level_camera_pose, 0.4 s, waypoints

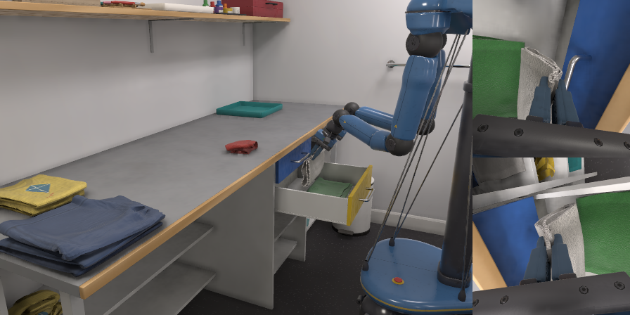R 437 547 1993, -48 84 25, 75 54 -38, 9. L 342 547 1808, -48 84 24, -75 -54 38, 10. Base. Camera 1273, -1 29 96, 100 2 0
R609637748452584525575554462009 L585637702452584524425446538010 B500500500

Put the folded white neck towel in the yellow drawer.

R607648750446580528571561464005 L583648703446579528430439536006
